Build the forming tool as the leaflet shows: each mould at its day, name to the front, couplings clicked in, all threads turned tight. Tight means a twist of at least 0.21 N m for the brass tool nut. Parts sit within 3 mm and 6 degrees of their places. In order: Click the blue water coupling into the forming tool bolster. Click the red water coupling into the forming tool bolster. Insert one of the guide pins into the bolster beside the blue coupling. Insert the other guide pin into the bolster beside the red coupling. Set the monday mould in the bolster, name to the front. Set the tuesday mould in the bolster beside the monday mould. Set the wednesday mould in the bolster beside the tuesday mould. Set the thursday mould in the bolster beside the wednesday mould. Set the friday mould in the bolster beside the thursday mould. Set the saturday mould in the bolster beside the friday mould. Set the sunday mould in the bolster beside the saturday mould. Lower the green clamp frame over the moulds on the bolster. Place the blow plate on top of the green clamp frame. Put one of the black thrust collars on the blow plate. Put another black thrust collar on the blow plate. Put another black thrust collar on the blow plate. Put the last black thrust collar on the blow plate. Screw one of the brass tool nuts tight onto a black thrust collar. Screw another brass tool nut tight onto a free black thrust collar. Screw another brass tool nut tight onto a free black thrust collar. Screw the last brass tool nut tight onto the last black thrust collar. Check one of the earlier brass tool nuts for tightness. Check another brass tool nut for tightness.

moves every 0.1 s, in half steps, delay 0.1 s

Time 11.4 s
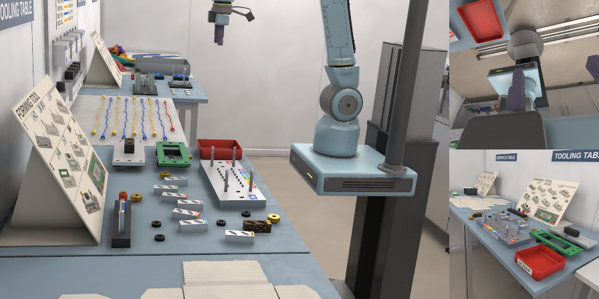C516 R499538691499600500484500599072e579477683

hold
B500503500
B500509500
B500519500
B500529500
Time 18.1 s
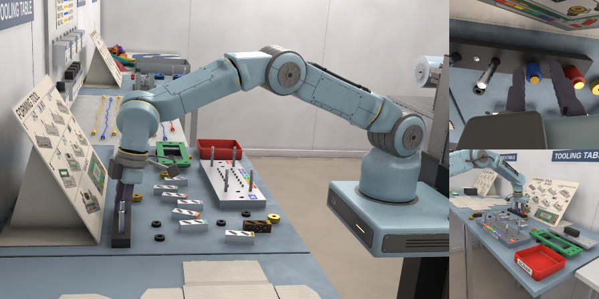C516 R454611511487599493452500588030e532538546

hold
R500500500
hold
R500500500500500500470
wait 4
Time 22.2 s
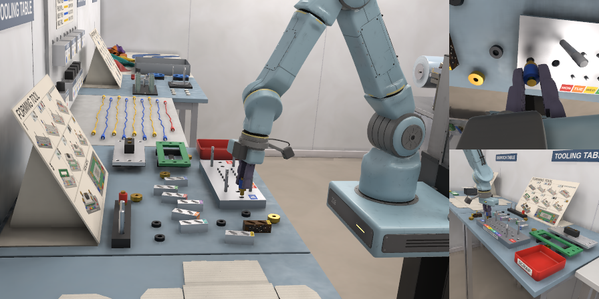C516 R518607545487599493452500588017e568490566

R500512500
R500512500
R500514500
R500518500501500498500
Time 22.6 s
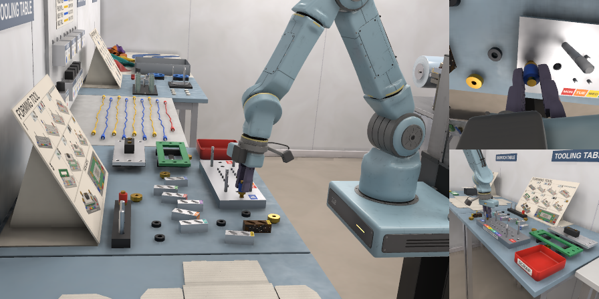C516 R518609545486599493452500588017e566491565

R500520500
R500522500
R500528500
R500532500
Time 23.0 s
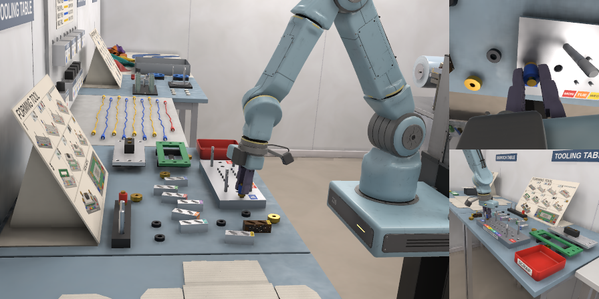C516 R518610545486599493452499588017e566492564

R500534500
R502530501
hold
R502526501
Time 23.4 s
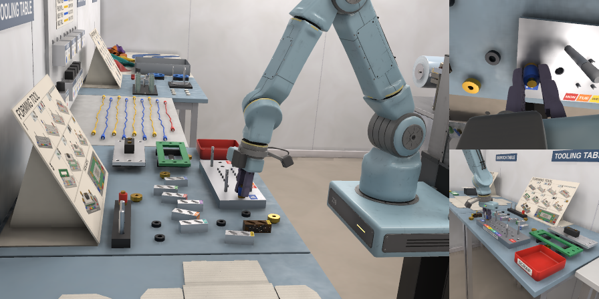C516 R518612545486599493452499588018e565492564

R502518501
R502512501
R502506501
R502502501
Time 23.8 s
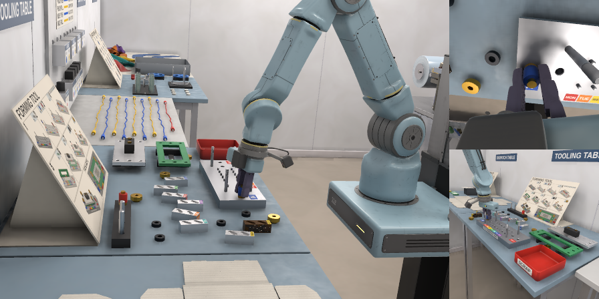C516 R518612545486599493452499588017e565492564

R502500501
R502498501
R502496501
hold
hold
R500500500500500500500
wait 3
R500500500500500500513
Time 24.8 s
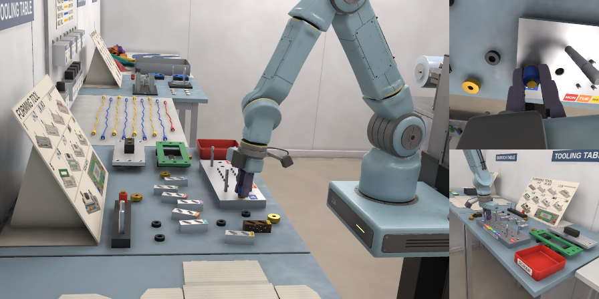C516 R518612545487599493452500588017e565492565

hold
hold
hold
R500494500
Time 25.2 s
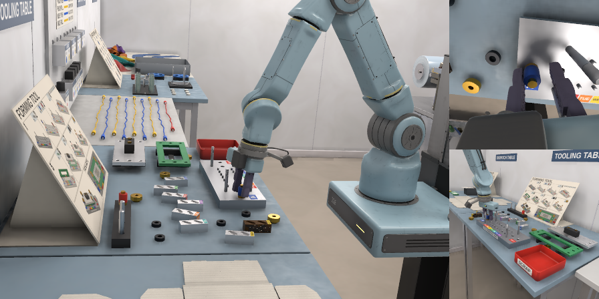C516 R518612545487599493452500588031e565492565

R502478501501500498500
R500456500
R491434496
R472422491
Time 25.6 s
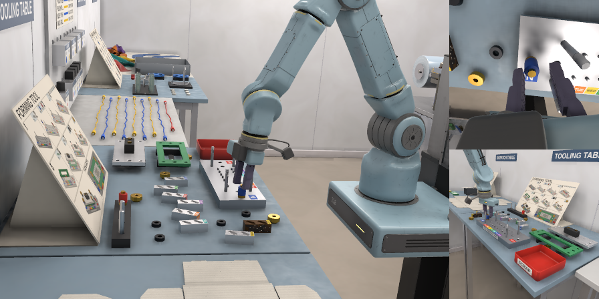C516 R518603544487599493452500588031e570489567

R445426484
R421444477
R404468470
R396488467
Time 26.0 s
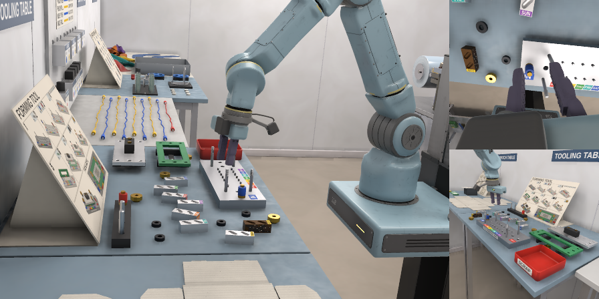C516 R502591540487599493452500588031e568490566

R395502469
R395510469
R395516469
R395520469
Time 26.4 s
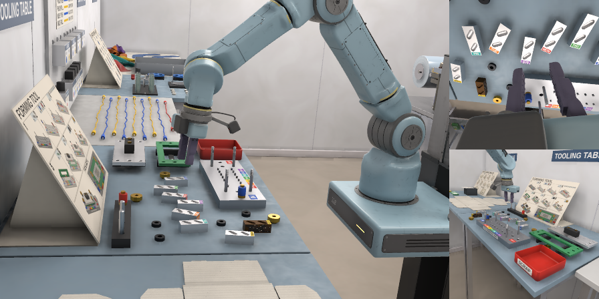C516 R479592533488599493452500588031e552502561

R397520470
R401522471
R410530472
R428532477
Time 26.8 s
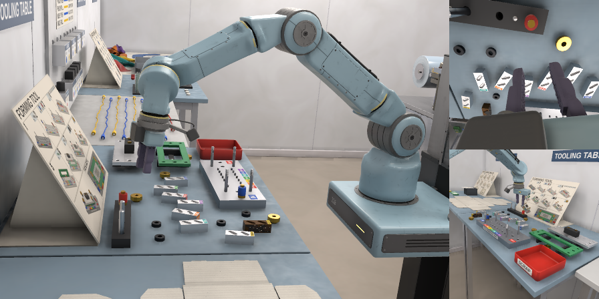C516 R458597526488599494452500588031e537521556

R453534487
R479528495
R494514498
hold
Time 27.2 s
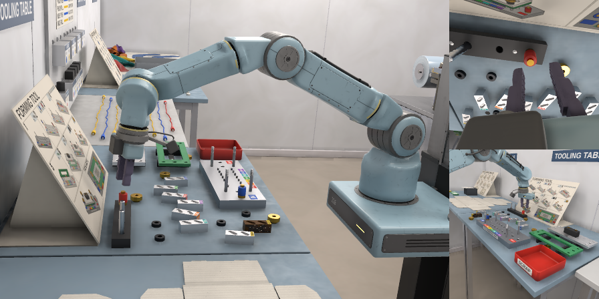C516 R452602525488599493452500588031e532531555

R500498500499500502500
hold
R500500500
R501506498
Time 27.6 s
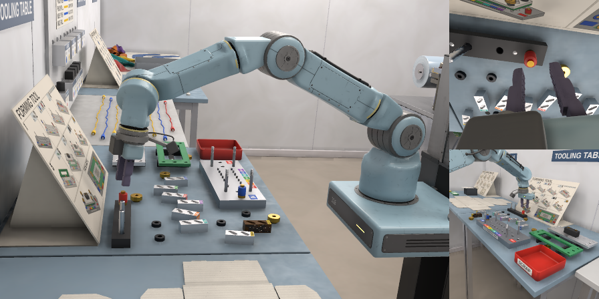C516 R452602525487599493452500588031e532530555

R501518496
R500526493
R501528496
R500526500
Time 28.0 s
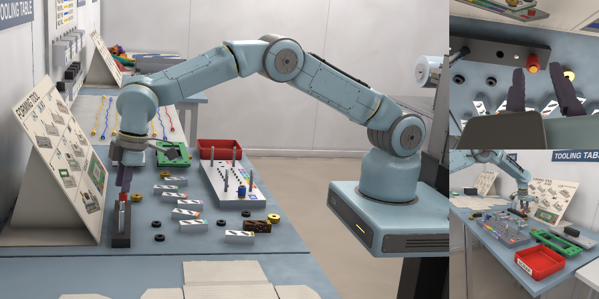C516 R452606524487599493452500588031e532532554

R500526500
R499524502
R499516502
R498508503
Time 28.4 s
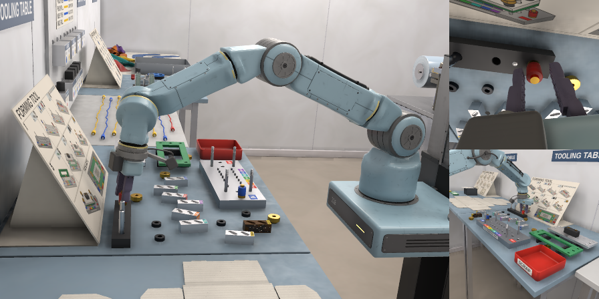C516 R452612524487599493452500588031e530534554

hold
hold
R500500500500500500470
hold
